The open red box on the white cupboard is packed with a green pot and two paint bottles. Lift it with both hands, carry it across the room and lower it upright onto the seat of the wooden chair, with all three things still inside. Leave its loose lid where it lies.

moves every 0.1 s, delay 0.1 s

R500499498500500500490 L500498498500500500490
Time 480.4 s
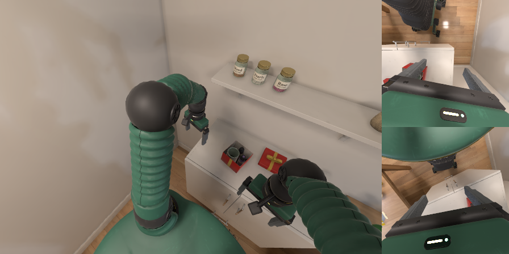C551 R551640276500600500434500575110e536542205 L503658361500600500434500575110e480548299 E549551

R502505504501500499500 L505502500501500499500
R505514513501500499474 L514509504501500499473
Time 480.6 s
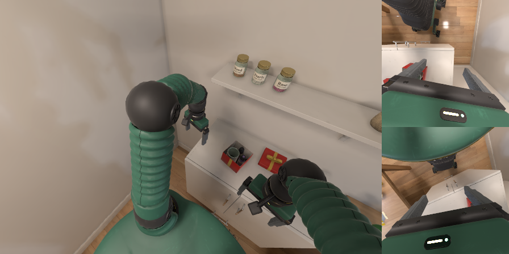C551 R551641276500600500434500575102e536542205 L503658361500600500434500575110e480548299 E549551

R509524523502500498500 L524517507502500498500
R513533532503500497480 L533522511503500497460
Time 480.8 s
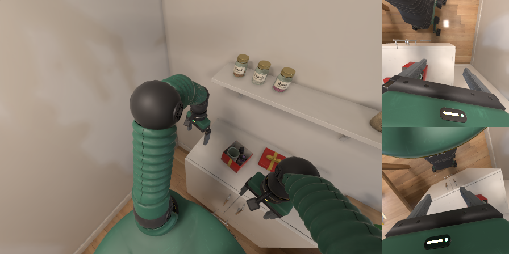C551 R552645281501600501434500575083e539543209 L507661363501600501434500575110e482548301 E549551

R515537535504500496500 L537524511504500496460
R514538536504500496480 L537525510504501496460
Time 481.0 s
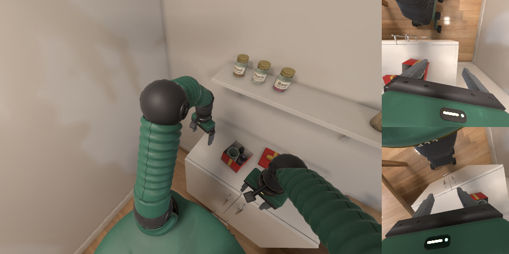C551 R555652287503600502434500575066e544545216 L514666365503600503434500575098e484551305 E549551

R513537535505500496500 L536524510504501496460
R512537535505500496481 L536524510504500496460
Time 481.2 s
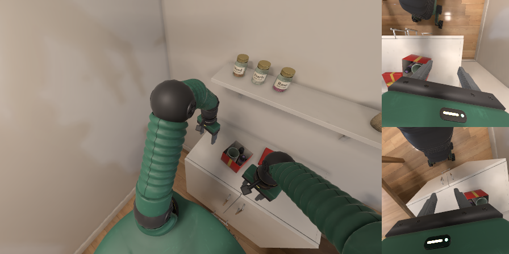C551 R557659293505600504434501575052e549548224 L519671366505600505434500575076e487554308 E549551

R513537536505501496500 L536524510504500495471
R514537536505501495495 L537525510504500495483
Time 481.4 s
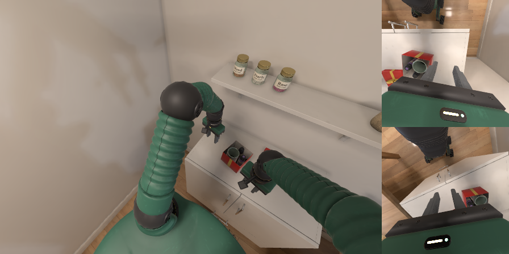C551 R560669303508599507434500575033e553553233 L529677370508599507434500575040e492557313 E549551

R514537537505500495500 L537525509504500496500
R513537537505500496500 L537525508504500496500
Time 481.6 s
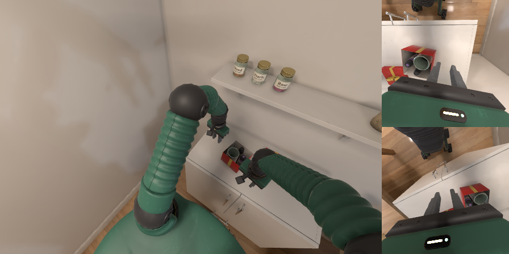C551 R563677310511599509434501576030e555558241 L537683372511599510434500575030e495561316 E549551

R512537537504500496500 L537525507504501496500
R512536537504500496500 L537525507504501496500
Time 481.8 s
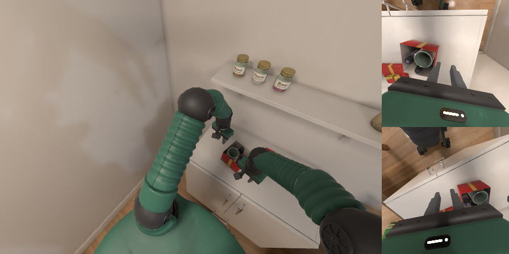C551 R566685318514598511435500576030e556565249 L544689374514598512434500575030e500566319 E549551

R510531533504500497500e504536528 L532522505
R507524527503500498500e505531521 L525518502
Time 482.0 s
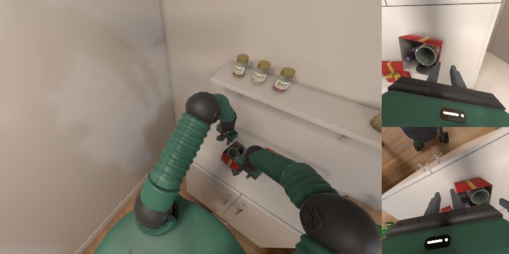C551 R568693326516598513435501576030e556573256 L552695375516598514434500576030e505571321 E549551

R504515516e503521513 L516510499501500499500
R501505506
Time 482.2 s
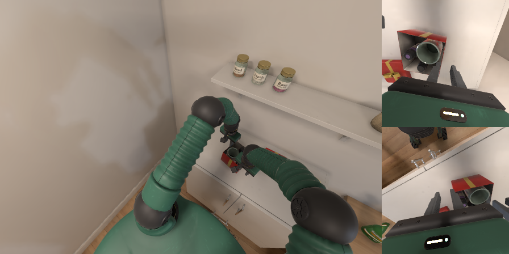C552 R569697330517598514435500576030e557579260 L556698376516598514435500576030e509576322 E549551

L501498498
hold
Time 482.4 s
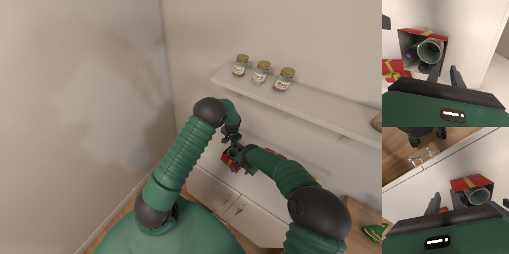C552 R569699332517598514435500576030e557582262 L557699376516598514435500576030e510577322 E549551

hold
hold
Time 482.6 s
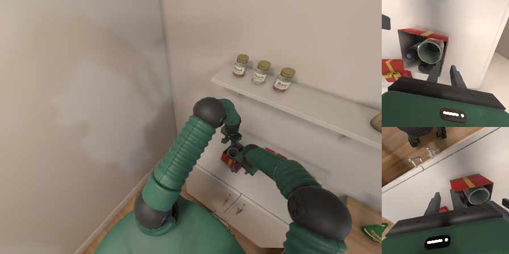C551 R569699332517597515435500576030e557582262 L558699376517598515435500576030e510577323 E549551

hold
R500498498 L499497499
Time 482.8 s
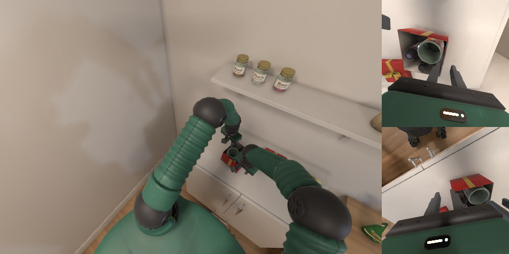C551 R569699332517597515435500576030e557582262 L558699376517597515435500576030e510577323 E549551

R500497498 L499496498
R500497498
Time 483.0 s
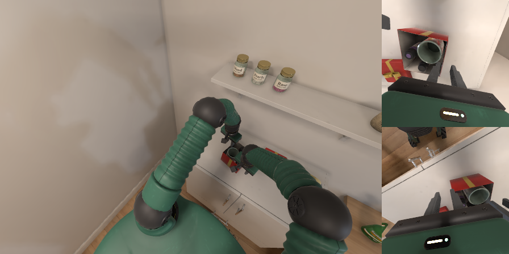C552 R569699332517597515435500576030e557581262 L557699376517597515434500576030e510577323 E549551

hold
hold
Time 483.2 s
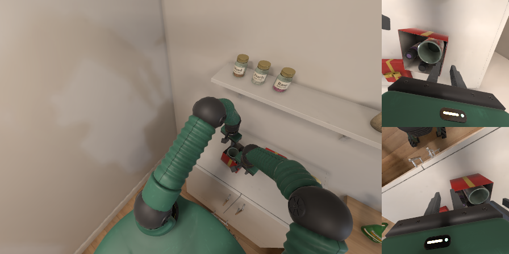C551 R569699332517597515435500576030e557581262 L557698376517597515435500576030e510577323 E549551

R500498500 L501499499
R501497506 L506497501
R502497512500499500500 L511497503500499500500
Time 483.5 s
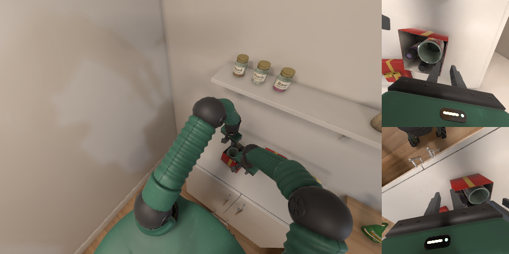C551 R569699332517597515435500576030e557581262 L558699376517597515435500576030e510577323 E549551

R504500517 L515501505
R505505520500499500500 L516506506500498500500
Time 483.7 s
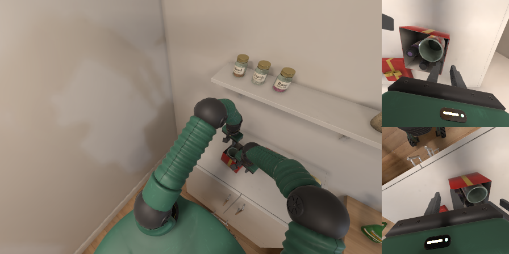C551 R570698335517597515434500575030e558583263 L560698377517598515434500575030e511578323 E549551

R505512517500499500500 L513512505
R505518512 L509517504
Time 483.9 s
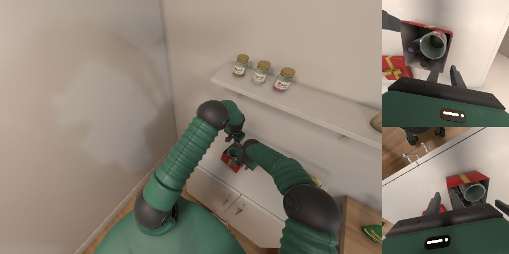C551 R571699340517597515434500575030e558587265 L563700378516598514433500575030e513581323 E549551

R505522507e506526508 L506521503501500499500
R505524503 L505523503
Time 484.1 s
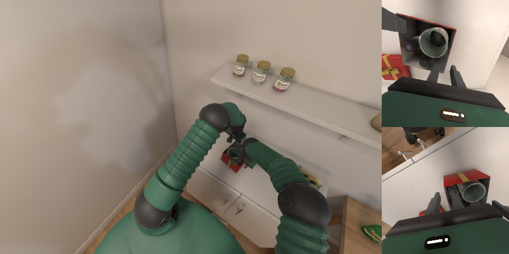C552 R572703342517598514433500575030e558593267 L565704379516598514433500574030e515585324 E549551

R504520501 L504519502
R502514501 L503514501
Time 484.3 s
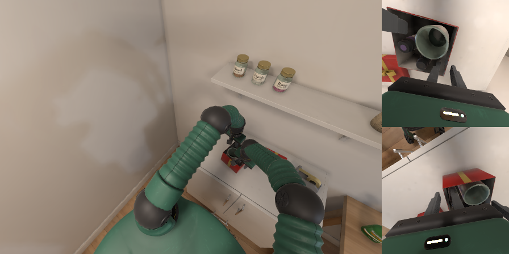C552 R573709344517598514433501575030e560598268 L566709380517597515433500574030e516589326 E549551

R501506500e504510501
L500501498
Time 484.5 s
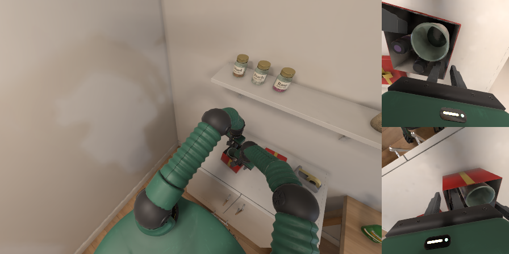C552 R573712344517598514433500575030e559601269 L567713381517597515433500574030e517592327 E549551

R500498498
R499498499501499500470 L500498498500500500470
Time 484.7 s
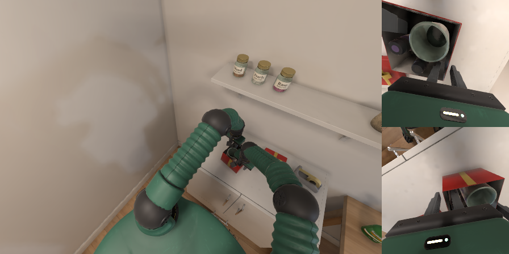C552 R574713344517598514433500575030e561602269 L567713381517597515433500574030e517593327 E549551

hold
R500498499500500500500
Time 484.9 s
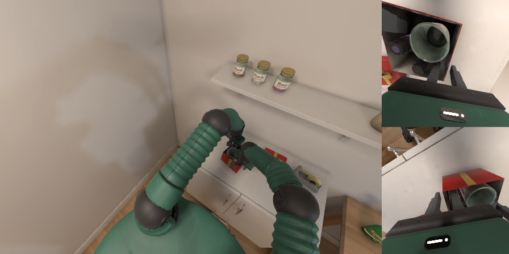C551 R573713344517597515433500574022e561601269 L567713381517597515433500574025e517593327 E549551

R500498498
hold
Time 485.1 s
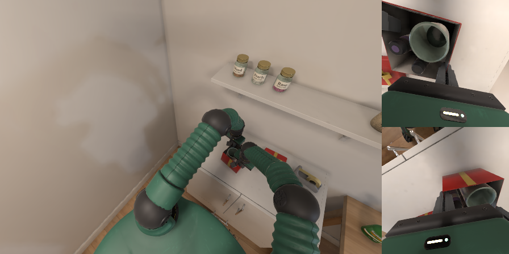C552 R574713344517597515433500574003e561601269 L567713381517597515433500574003e517593327 E549551

hold
R500493497 L501493496
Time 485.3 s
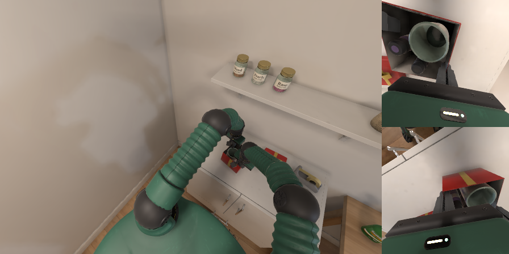C552 R574713344517597515433500574003e561601269 L567713381517597515433500574003e517593327 E549551

R501487494 L503487493
R506481487 L507481486
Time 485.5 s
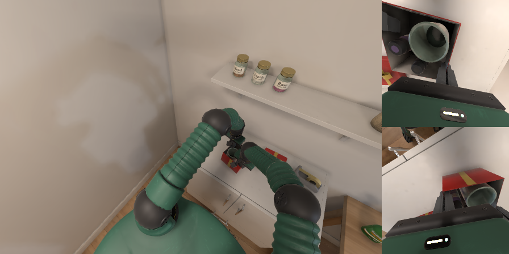C552 R574712343517597515433500574003e561601268 L567712380517597515433500574003e517592326 E549551

R510479478 L511478477
R515479468 L516478467
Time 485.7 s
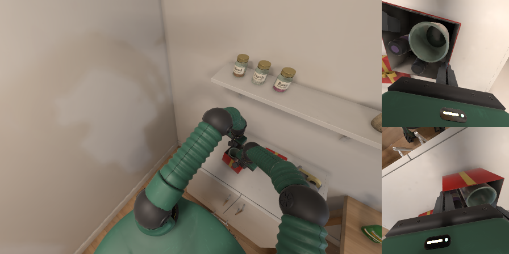C552 R575709340517597515433500574003e562597266 L569709377517597515433500574003e517590324 E549551

R519480462 L520479461
R521482459500499500500 L521481458500499500500
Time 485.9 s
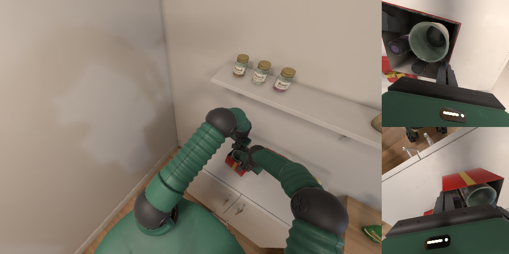C552 R579705334517597516433500574003e564590263 L572705371517597515433500574003e519585320 E549551

R521483458 L521483457
R521484458499499501500 L520484457500499500500
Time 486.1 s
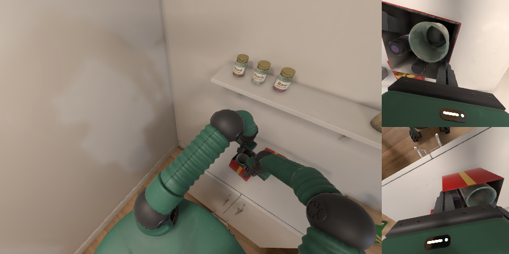C552 R583702326517597516433499574003e566583259 L576702363517597515432500574003e521582315 E549551

R520483459 L520483458500499500500
R520480460499499500500 L520480459500499500500
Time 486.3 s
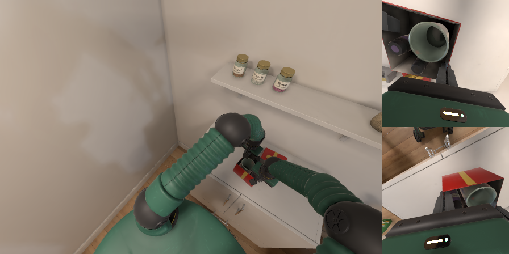C551 R588699318517597516432499573003e568577253 L580699354516597515432500573003e524579309 E549551

R519478463499499500500e513480470 L519478462
R514479470 L514479470
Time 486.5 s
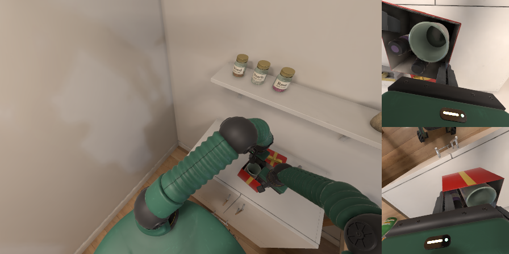C551 R592695310517597516432499573003e569571248 L584695346516598515432500573003e525576303 E549551

R509482479 L509482479500499499500
R504489490 L504488489
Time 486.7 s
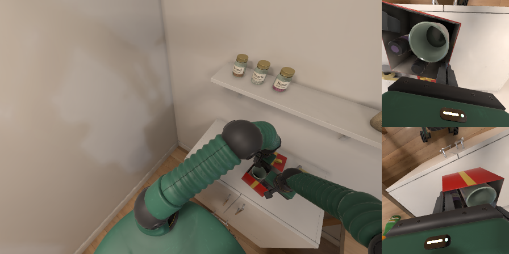C551 R595691305517597516432499573003e571567242 L587691341516598515431500573003e526574299 E549551

R501495497
L500497500
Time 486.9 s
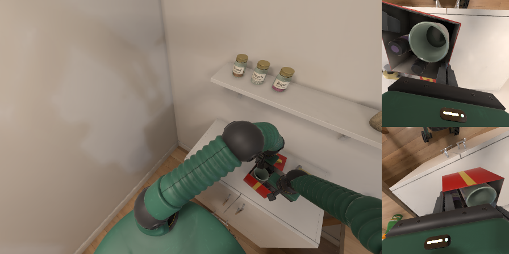C551 R596689303517597517431499573003e572565240 L588689340516598515431500572003e526573297 E549551

hold
hold
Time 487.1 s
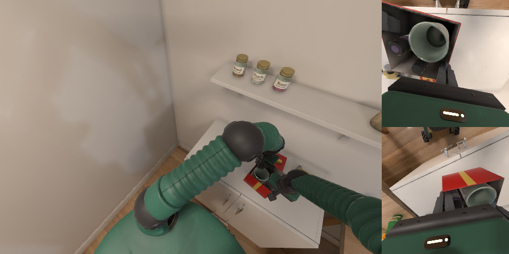C551 R596689303517597516431500573003e572565239 L588690339516598515431500572003e526572297 E549551

E495499
E481497
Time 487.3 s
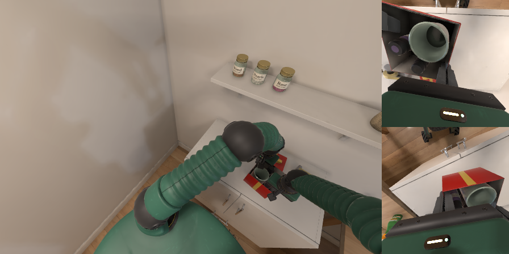C551 R596689303517597516431500573003e572565239 L588690339516598515431500572003e526572297 E549551

E459494
E434491
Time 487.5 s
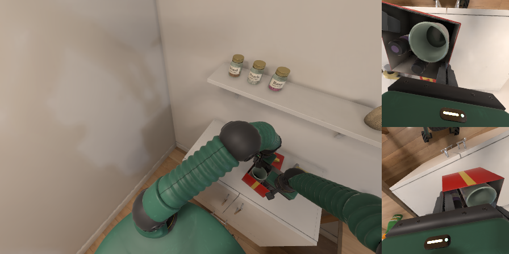C551 R593689307516597517428500570003e571565242 L583690343515598516428500569003e523573298 E546551

E408487
R498498499 E384484
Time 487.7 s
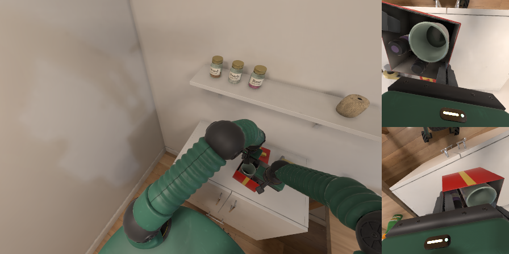C550 R581690320513597519419500558003e569566253 L566690354513598518418500558003e513573301 E538550

E363480
E347478
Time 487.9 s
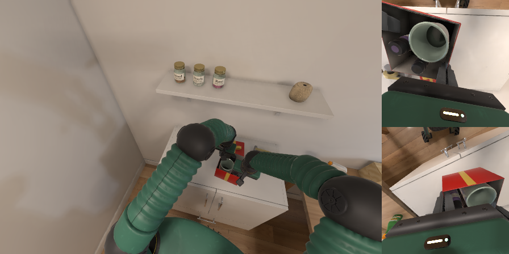C548 R555690338508597522407500536003e561566270 L532691367508598520406500535003e494574302 E523548

R499498499499499500500 E335476
L500498499501500500500 E327475
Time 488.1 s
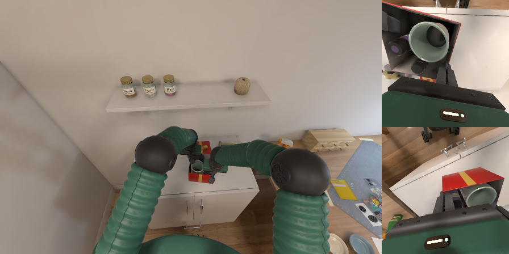C545 R516691350500597523400500503003e544567288 L484692370500598522400500502003e471575296 E503545

R499499498 E324475
E326475
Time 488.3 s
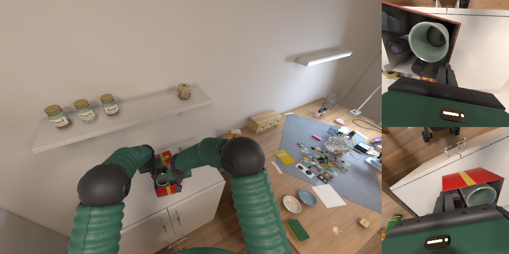C542 R470693348492597522406500465003e519569301 L433693355492598520406500465003e448576281 E482542

E333476
E345478
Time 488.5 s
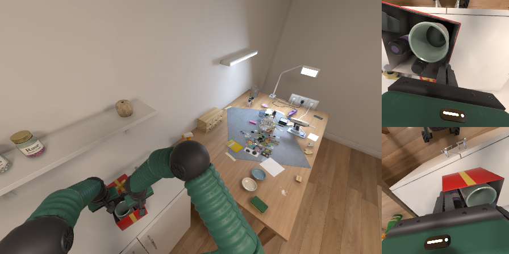C539 R427694328484597517426500432003e490570303 L391694321485598516426500432003e432577258 E460539

E361480
L501497500 E381483
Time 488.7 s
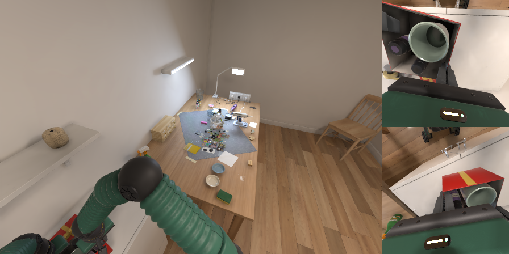C536 R398695299479597511453500412003e466571296 L366695280481598510453500412003e426578234 E440536

E404486
E430490
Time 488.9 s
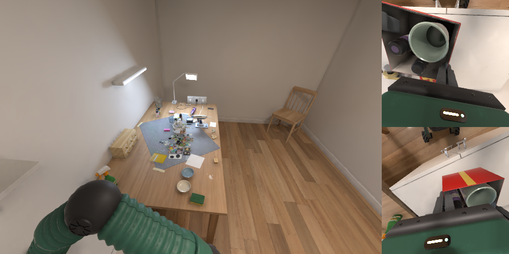C534 R383696271477597505477500403003e450572285 L357696244479598505477500403003e427579215 E425534

E458494
hold
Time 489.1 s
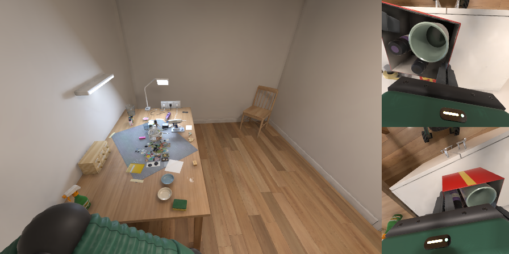C532 R378696253477597502492500400003e441572277 L356697222478598501492500400003e429580205 E417532

hold
hold
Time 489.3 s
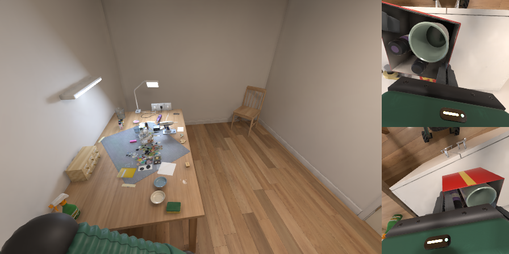C532 R377696248477597501496500400003e439572275 L356697217478598501496500400003e430580202 E414532

hold
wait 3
E510502
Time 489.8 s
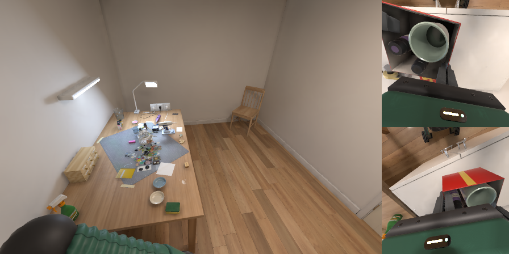C532 R377696247477597501497500400003e439573275 L356697216478598500497500400003e430580201 E414532

E532506
E562512
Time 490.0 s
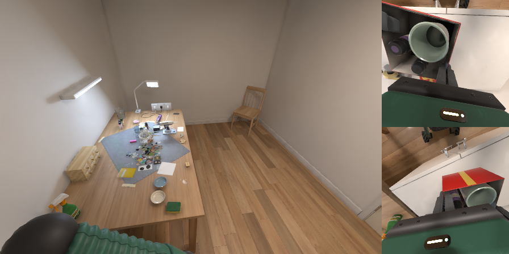C532 R377696250477597501494500400003e440572276 L356697219478598501494500400003e430580203 E415532

E594517
E621522
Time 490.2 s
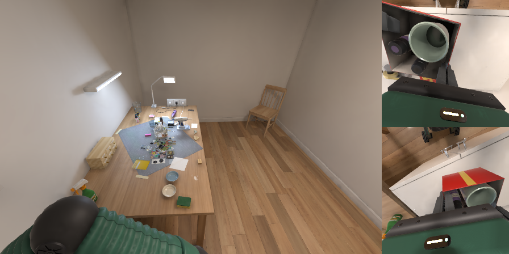C534 R382696267477597504481500402003e447572284 L356696239479598504481500402003e427579213 E423534

E642526
E655529
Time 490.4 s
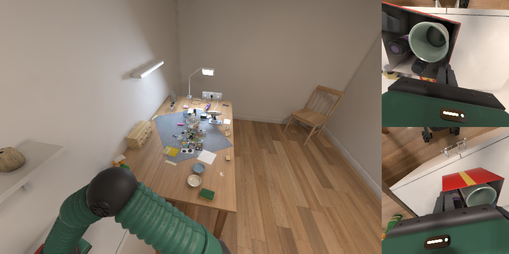C537 R396695296479597510455500411003e464571295 L365695277480598509455500411003e426578232 E439537

E658530
E653529
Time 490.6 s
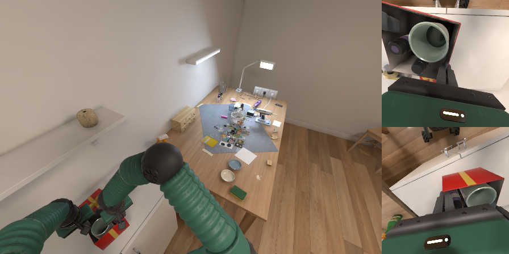C540 R425693327484597517428500431003e489569303 L389694319485598515428500431003e431576257 E458540

E639526
E617521
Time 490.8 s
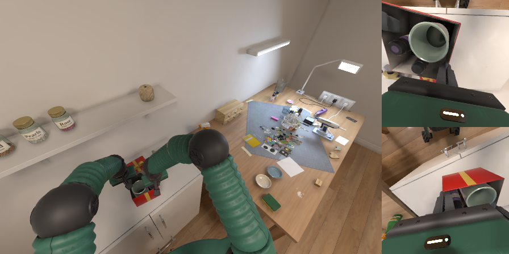C544 R462692346490597521409500459003e514568302 L424692350491598520409500459003e444575278 E478544

E587516
E554510
